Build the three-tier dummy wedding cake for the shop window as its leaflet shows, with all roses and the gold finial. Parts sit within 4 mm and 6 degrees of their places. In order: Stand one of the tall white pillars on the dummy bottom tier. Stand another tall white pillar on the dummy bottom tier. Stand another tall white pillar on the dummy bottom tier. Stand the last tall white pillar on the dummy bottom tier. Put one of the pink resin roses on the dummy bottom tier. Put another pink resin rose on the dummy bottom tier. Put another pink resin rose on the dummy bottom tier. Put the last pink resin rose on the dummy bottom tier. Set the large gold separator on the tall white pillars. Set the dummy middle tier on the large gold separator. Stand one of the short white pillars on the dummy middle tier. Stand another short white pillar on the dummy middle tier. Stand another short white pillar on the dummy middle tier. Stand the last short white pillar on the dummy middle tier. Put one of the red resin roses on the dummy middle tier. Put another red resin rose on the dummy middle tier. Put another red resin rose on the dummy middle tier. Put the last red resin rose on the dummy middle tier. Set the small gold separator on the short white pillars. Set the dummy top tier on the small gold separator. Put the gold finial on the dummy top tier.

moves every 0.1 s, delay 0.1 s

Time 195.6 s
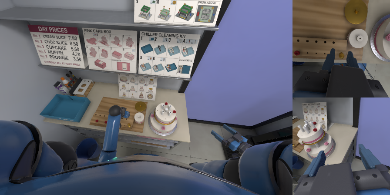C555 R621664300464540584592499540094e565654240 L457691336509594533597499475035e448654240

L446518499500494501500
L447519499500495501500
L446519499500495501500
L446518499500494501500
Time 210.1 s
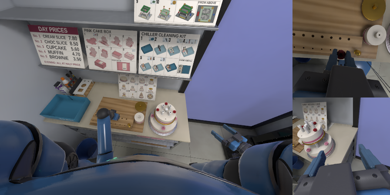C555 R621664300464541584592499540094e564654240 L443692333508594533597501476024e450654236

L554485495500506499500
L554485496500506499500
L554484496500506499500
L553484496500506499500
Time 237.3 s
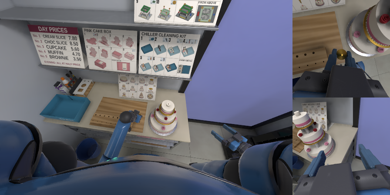C555 R621664300464541584592499540094e565654240 L490681331525587543586500449026e444654234

L538463507500505500500
L539464507500505499500
L539464507500505499500
L538464508500505500500
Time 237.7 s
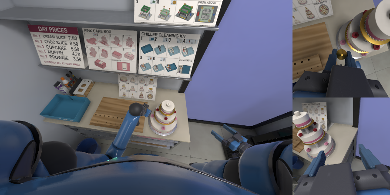C555 R621664300464541584592499540094e564654240 L506665335529587541582500442026e451654250

L538464507500505500500
L538464507500505500500
L538463507500505500500
L538463507499505500500
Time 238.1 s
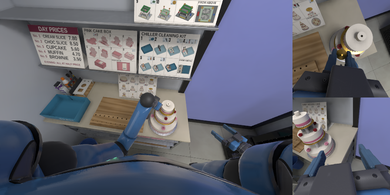C555 R621664300464541584592499540094e564654240 L523649338531587539577501437026e465651266

L537466507500505499500
L534480506500505499500
L529495505500504500500
L518506503
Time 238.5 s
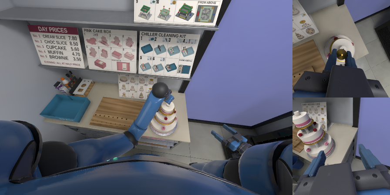C555 R621664300464541584592500540094e564654240 L539638341534587536572500431026e478643278

L506510501
L500507500
hold
L499501500
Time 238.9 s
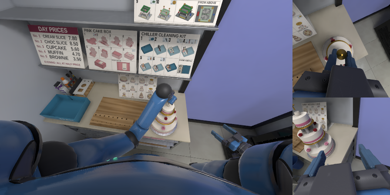C555 R621664300464541584592499540094e564654240 L542641341534587536572500430026e480643278

hold
hold
L500503500
L499506500
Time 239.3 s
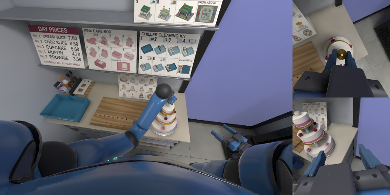C555 R621664300464541584592500540094e564654240 L542641341534587536572500430026e480643277

L499510500
L499512499
L499512499
L500510500500500500514
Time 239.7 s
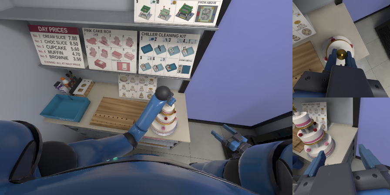C555 R621664300464541584592499540094e565654240 L542646341534587536572500430026e478644276

L500506500
hold
hold
hold
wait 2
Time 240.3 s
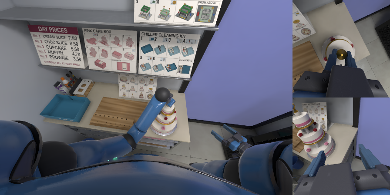C555 R621664300464541584592499540094e564654240 L542648341534587536572500430026e477645275

hold
hold
hold
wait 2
L500493500
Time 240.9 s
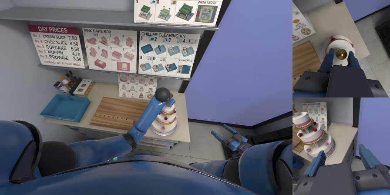C555 R621664300464541584592499540094e564654240 L542648341534587536572500430040e477645275

L500485500
L499474500
L494466498500500499540
L478474491502500498540
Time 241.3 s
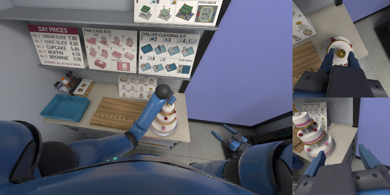C555 R621664300464541584592499540094e564654240 L541640341535587536572500430040e479643277

L462488484504500497540
L453501481504499497540
L451511481502497498535
L454521482498494501500
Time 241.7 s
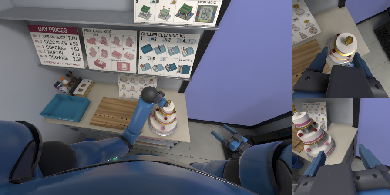C555 R621664300464540584592500540094e564654240 L525636335538583540573501431080e472647273

L459529483496491503500
L464531485496491503500
L468528487497492503500
L476519491499494502500
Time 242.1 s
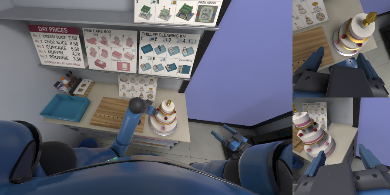C555 R621664300464541584592500540094e564654240 L508648327531586541580500440094e458653259

L485511494500496500500
L493505497
hold
hold
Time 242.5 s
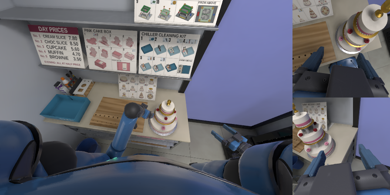C555 R621664300464541584592499540094e565654240 L502652325528586542583500444094e452654251

hold
hold
L500500500
hold
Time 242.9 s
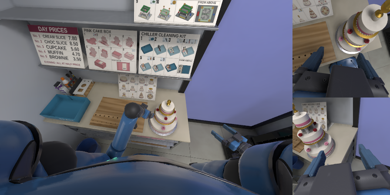C555 R621664300464541584592500540094e564654240 L502652325528587542583500444094e452654251

hold
hold
hold
hold
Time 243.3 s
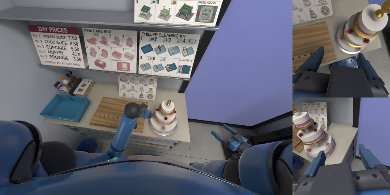C555 R621664300464541584592499540094e565654240 L502652325528586542583500444094e452654251

hold
hold
hold
hold
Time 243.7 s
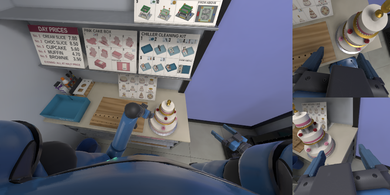C555 R621664300464541584592499540094e564654240 L502652325528586542583500444094e452654251

done
